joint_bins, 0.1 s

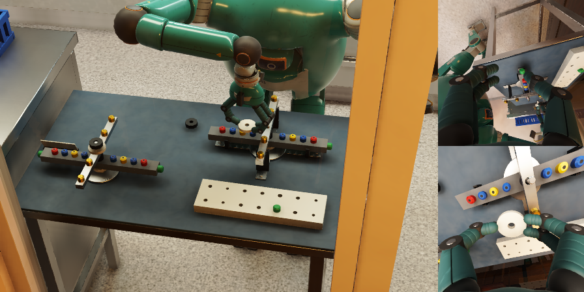R joints 133 51 -83 109 107 -85 12, 442 -31 115, 1 -1 -100, 27 96 0, 38, tips 0 -29 130, 12 26 131, -12 26 131. L joints 88 119 -58 124 -44 69 4, 375 299 122, -3 -47 -88, 94 -30 13, 42, tips 0 30 146, 12 -29 147, -12 -28 147. Torso joints 342. Base. Camera 1830 212 1303, -73 -17 -66, -19 98 -4

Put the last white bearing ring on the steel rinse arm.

129 121 130 131 127 128 125 47 128 128 128 128 128 128 128 128 128 128 128 128 128 128 128 128 85 128 128 128 128 128 128 128 128 128 128 128 128 128
